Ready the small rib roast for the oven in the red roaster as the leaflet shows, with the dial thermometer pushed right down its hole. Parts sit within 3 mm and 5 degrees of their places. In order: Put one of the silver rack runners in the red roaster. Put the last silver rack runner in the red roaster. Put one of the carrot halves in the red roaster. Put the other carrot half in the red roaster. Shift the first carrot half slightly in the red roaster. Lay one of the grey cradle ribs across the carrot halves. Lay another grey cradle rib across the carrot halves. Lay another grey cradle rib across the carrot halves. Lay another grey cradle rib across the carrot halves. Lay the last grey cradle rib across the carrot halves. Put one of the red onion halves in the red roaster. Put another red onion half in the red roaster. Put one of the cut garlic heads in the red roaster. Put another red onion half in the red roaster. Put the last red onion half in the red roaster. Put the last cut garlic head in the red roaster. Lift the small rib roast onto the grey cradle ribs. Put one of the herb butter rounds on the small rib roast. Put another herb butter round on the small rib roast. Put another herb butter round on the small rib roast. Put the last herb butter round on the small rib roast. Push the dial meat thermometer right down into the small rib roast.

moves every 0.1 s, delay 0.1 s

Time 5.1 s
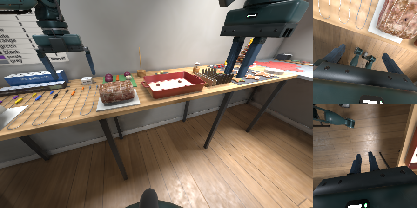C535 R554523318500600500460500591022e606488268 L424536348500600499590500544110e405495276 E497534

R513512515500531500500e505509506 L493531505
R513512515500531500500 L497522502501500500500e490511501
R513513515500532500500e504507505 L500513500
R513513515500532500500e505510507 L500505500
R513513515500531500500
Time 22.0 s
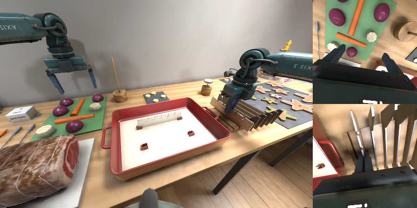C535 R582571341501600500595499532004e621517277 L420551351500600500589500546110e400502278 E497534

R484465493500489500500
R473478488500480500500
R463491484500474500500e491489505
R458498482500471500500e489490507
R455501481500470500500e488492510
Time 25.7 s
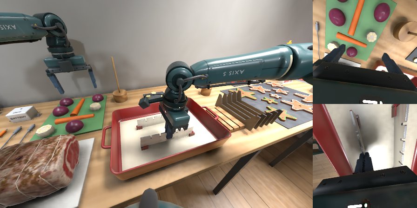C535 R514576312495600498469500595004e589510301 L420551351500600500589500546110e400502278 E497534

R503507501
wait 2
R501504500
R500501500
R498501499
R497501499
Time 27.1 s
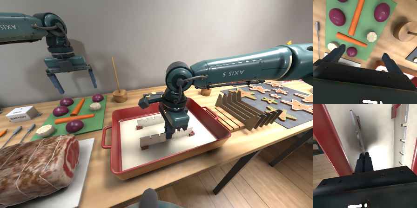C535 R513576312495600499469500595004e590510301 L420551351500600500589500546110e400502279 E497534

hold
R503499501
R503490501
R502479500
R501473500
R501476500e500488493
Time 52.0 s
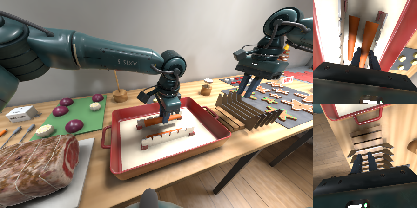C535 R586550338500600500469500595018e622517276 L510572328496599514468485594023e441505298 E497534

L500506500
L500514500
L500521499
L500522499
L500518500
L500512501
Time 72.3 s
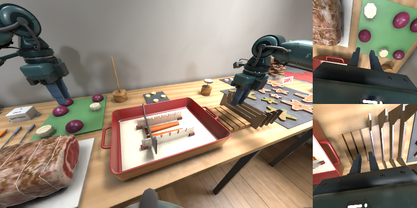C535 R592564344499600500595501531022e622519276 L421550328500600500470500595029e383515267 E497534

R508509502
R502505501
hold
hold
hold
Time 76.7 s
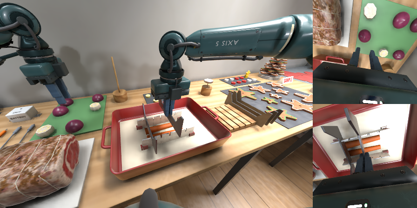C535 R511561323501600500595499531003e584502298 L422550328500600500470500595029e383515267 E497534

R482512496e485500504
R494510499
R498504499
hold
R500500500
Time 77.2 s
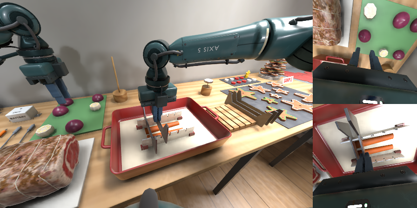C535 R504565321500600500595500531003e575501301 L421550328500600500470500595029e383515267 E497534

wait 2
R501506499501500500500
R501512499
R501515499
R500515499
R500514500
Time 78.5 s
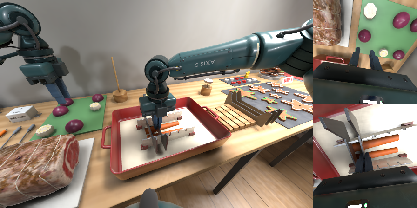C535 R504574321500600501595500531003e575504303 L422550328500600500470500595029e383515267 E497534

hold
hold
hold
hold
hold
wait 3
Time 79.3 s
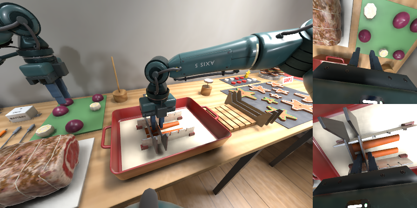C535 R504575321500600501595500531018e575505303 L421550328500600500470500595029e383515267 E497534

R500491500
R501481500
R507470502
R515465505
R530474509
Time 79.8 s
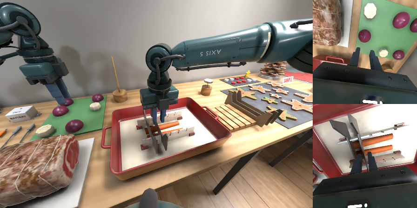C535 R506565322500600501595500531018e577502301 L422550328500600500470500595029e383515267 E497534

R542488511500500500504
R549497513e538504486
R550500514
R550501513
R550503513
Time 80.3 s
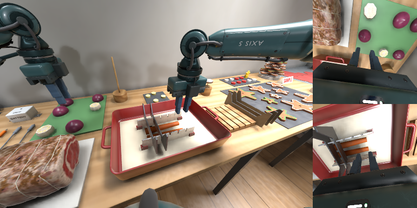C535 R529561328499600501595500531022e594503294 L422550328500600500470500595029e383515267 E497534

R550502514
R549502514
R550502514e525511483
R550502513e522510483
R549501514e520511484
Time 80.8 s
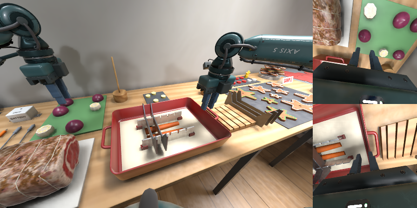C535 R556562335499600500595500531022e611511286 L421550328500600500470500595029e383515267 E497534

R550501514e517511486
R550501514
R550502514
R550502514
R550502513
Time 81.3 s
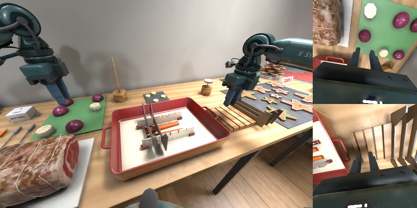C535 R583563342499600500595501531022e620517278 L422550328500600500470500595029e383515267 E497534

R549502513
R545503512e503503497
R531508509
R516511505
R506509502
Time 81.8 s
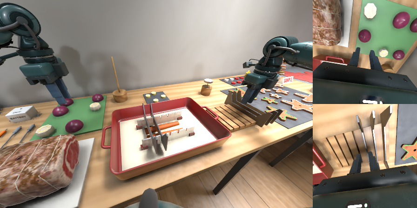C535 R604565348499600500595501531022e623520276 L421550328500600500470500595029e383515267 E497534

R502504501
hold
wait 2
R500505500
R500511500500500499500
R500518500
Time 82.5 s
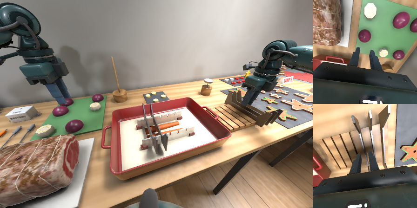C535 R605568348500600500595500531022e623521276 L422550328500600500470500595029e383515267 E497534

R499521500
R500520500
R500514500
hold
R500501500
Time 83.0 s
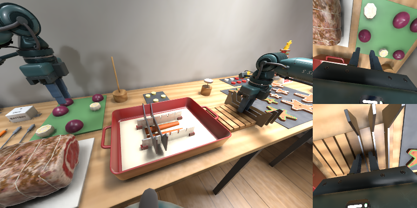C535 R605577348501600500595499531022e624524276 L422550328500600500470500595029e383515267 E497534

hold
R500500500500500500478
hold
hold
hold
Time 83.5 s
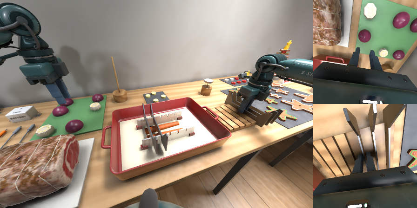C535 R605577348501600500595499531007e624524276 L422550328500600500470500595029e383515267 E497534

hold
hold
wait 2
R500490500
R499479500
R495465499
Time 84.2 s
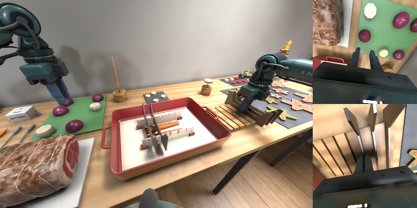C535 R605576348501600500595499531003e624524276 L421550328500600500470500595029e383515267 E497534

R489458497e493482502
R476460493
R462470490
R452485487
R448497486
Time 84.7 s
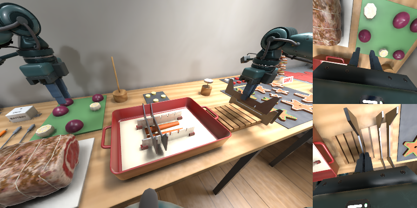C535 R595557345501600500595499531003e621517277 L422550328500600500470500595029e383515267 E497534

R447503486
R447504486e487490511
R446504486e484488513
R447504486e482488514
R447505486e480489516
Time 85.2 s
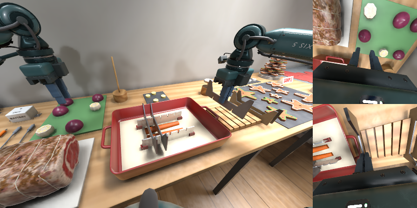C535 R567558338501600500595499531003e615512282 L422550328500600500470500595029e383515267 E497534

R447504486499500501500e477489517
R447504486e474489517
R447504486500500501500e471489517
R447504486
R447504486
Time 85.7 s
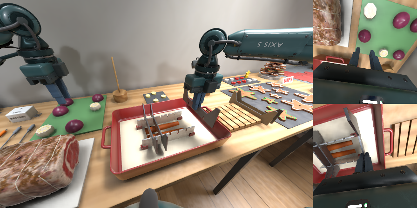C535 R539560331501600500595499531003e602505291 L421550328500600500470500595029e383515267 E497534

R448504486
R452505487
R466509491
R482512495
R493510499
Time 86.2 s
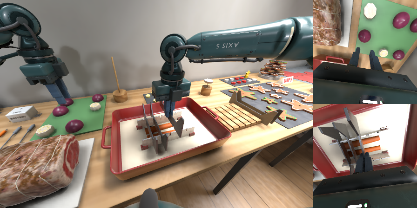C535 R513563324501600500595499531003e584502299 L422550328500600500470500595029e383515267 E497534

hold
R500501500
hold
hold
hold
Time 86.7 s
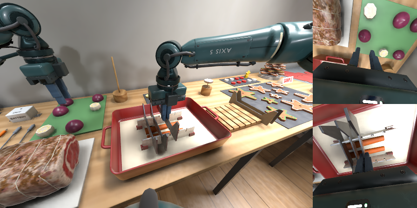C535 R511566324500600500595500531003e582503300 L422550328500600500470500595029e383515267 E497534

R501506500
R501512499e501502501
R501515499e500502501
R500514499
R500514500
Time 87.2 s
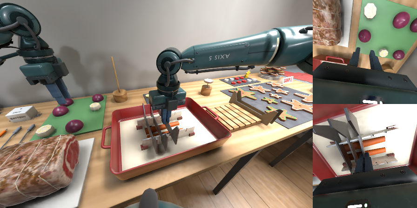C535 R512571323500600500595500531003e582504301 L421550328500600500470500595029e383515267 E497534

R500512500
R500507500
hold
hold
R500501500500500500515
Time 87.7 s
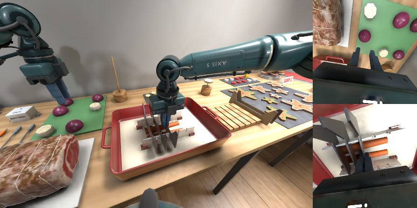C535 R512575323500600500595500531003e582505301 L422550328500600500470500595029e383515267 E497534

hold
hold
hold
hold
hold
R500491500500500500504
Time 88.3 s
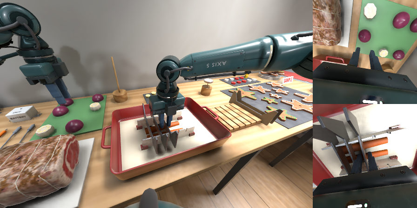C535 R512575323500600500595500531018e582506301 L422550328500600500470500595029e383515267 E497534

R502481501
R513473504
R526473507
R540483511
R549494513
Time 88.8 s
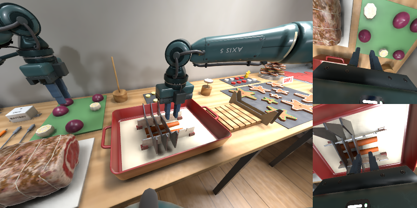C535 R519564325500600501595500531022e587503298 L422550328500600500470500595029e383515267 E497534

R554500515e538509482
R554500515
R553499514
R553500514
R554500515
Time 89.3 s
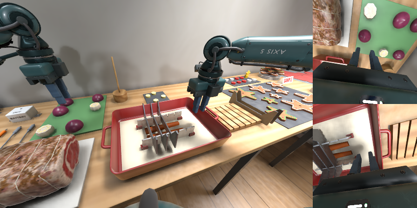C535 R548563333500600500595500531022e606508289 L422550328500600500470500595029e383515267 E497534

R554500515e523511482
R554500515e520510483
R553499515e517511485
R554500515e514510487
R554500515e511508489
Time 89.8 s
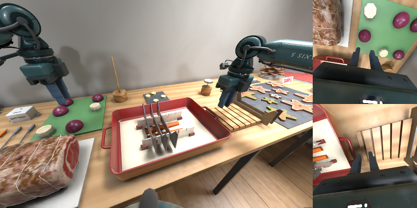C535 R577564341500600500595501531022e618515280 L422550328500600500470500595029e383515267 E497534

R554500515e509507490
R554500515
R552500515
R549501514
R535506510501500500500
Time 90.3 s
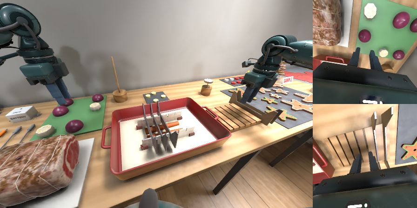C535 R605564348500600499595501531022e622519276 L421550328500600500470500595029e383515267 E497534

R519511506
R507509503
R502504501
hold
hold
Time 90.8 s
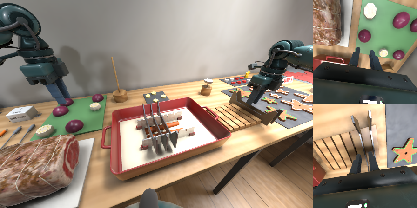C535 R613567350500600500595500531022e623522277 L421550328500600500470500595029e383515267 E497534

hold
R500500500
R500501500
R499505500500500499500
R499511500
R499517500500501499500
R500520499
R500518499
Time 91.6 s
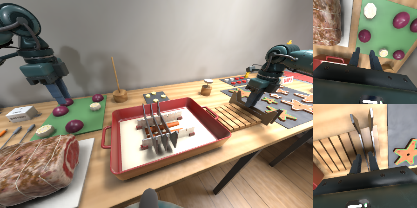C535 R613571350501600500595499531022e623523277 L422550328500600500470500595029e383515267 E497534

R500513500
R500507500
hold
hold
R500500500500500500478
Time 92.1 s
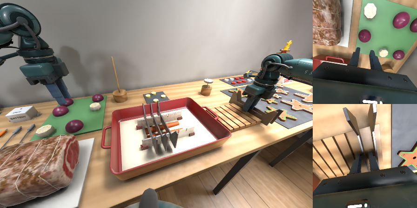C535 R613577350501600500595499530022e624525276 L422550328500600500470500595029e383515267 E497534

hold
hold
hold
hold
hold
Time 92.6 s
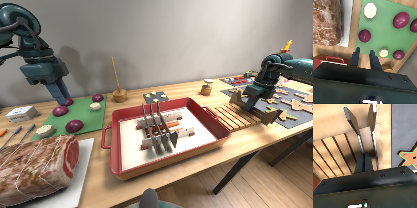C535 R613577350501600500595499530003e624525276 L422550328500600500470500595029e383515267 E497534

R500490500
R499479500
R495465499e495484500
R489457497
R476460494
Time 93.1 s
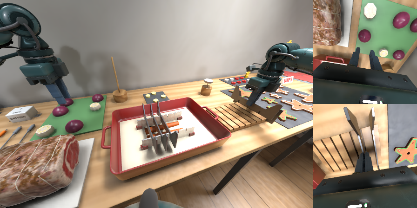C535 R611567350501600500595499530003e623522276 L421550328500600500470500595029e383515267 E497534

R462470490
R453486487
R448496486
R448503486
R446505486499499501500e491491507
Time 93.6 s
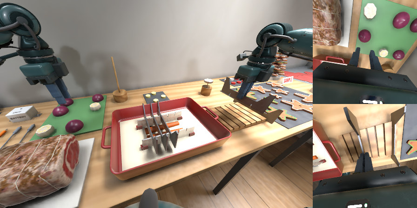C535 R589556344502600500595498530003e620516277 L422550328500600500470500595029e383515267 E497534

R447505486
R447504486
R447504486
R447505486
R447505486e478488516
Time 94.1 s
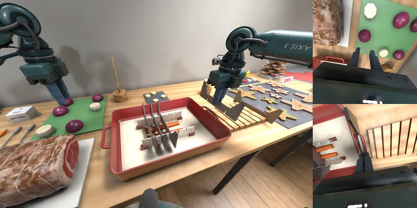C535 R561559337501600500595499531003e614511283 L422550328500600500470500595029e383515267 E497534

R447504486500500501500e475487516
R447504486e472488516
R447504486e469489517
R448504486e467490517
R452505487e467492516
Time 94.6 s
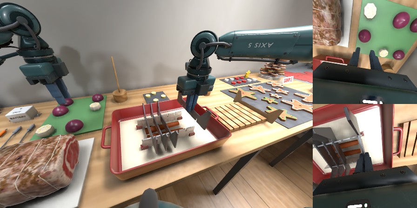C535 R532561329501600500595499531003e599505292 L422550328500600500470500595029e383515267 E497534

R466510491499500501500e477498512
R482513496
R494510498
R498504499
hold
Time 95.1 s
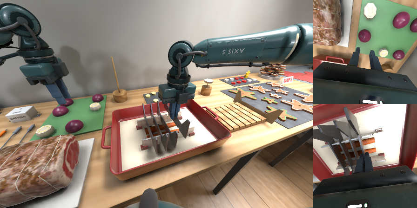C535 R519566326500600500595500531003e588504298 L422550328500600500470500595029e383515267 E497534

hold
hold
R500506500501500500500
R500513500
R500516500
R500514500
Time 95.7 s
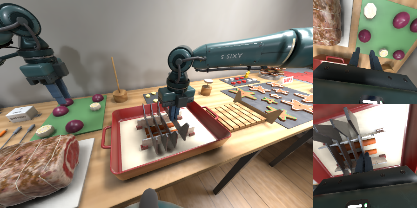C535 R519570326500600500595500531003e588505298 L422550328500600500470500595029e383515267 E497534

R500513499
R500512500
R500508500
hold
hold
R500503500500501500515
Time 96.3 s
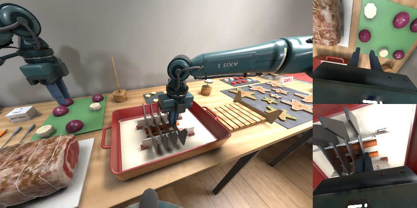C535 R519575326500600501595500531003e588507300 L422550328500600500470500595029e383515267 E497534

hold
hold
hold
hold
hold
R500491500
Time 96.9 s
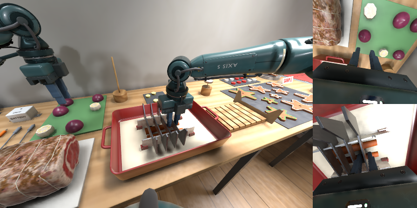C535 R519576326500600501595500530018e588507300 L421550328500600500470500595029e383515267 E497534

R501481500
R507470502
R516466505
R530474508e521494484
R542487511500500500504
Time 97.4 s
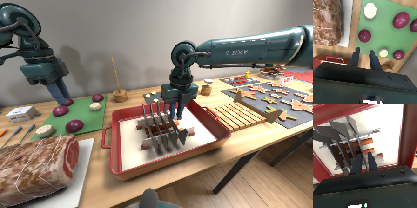C535 R522564327500600501595500530018e591504297 L422550328500600500470500595029e383515267 E497534

R548496513
R550500514
R550502514
R550502514
R550502513e523510483
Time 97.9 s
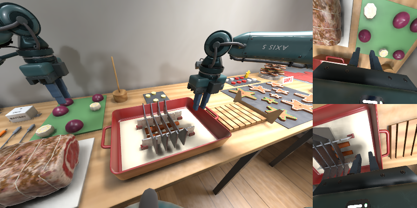C535 R547561333499600500595500530022e607508288 L422550328500600500470500595029e383515267 E497534

R549502513
R549501514
R549501514
R551502514
R550502513
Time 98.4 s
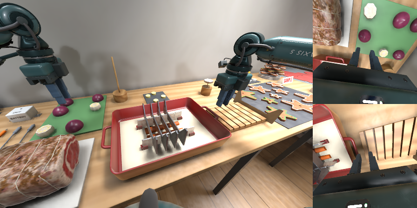C535 R574562340499600500595501530022e618515280 L422550328500600500470500595029e383515267 E497534

R550502513e508505491
R549501514
R550500514
R549502514
R548502514
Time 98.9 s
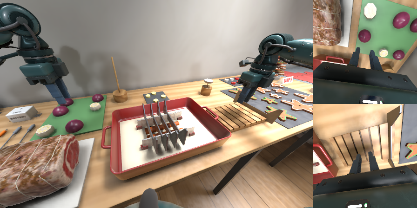C535 R601563347499600500595501530022e622519276 L422550328500600500470500595029e383515267 E497534

R545503513
R531508509
R515512505
R505509503
hold
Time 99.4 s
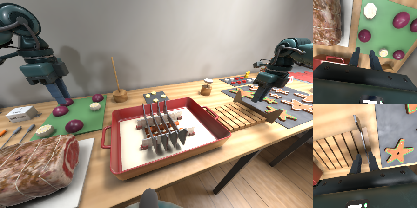C535 R620566352499600499595501530022e622522278 L421550328500600500470500595029e383515267 E497534

R500501500
hold
R500500500
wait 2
R500504500500499499500
R500510500
R500517500
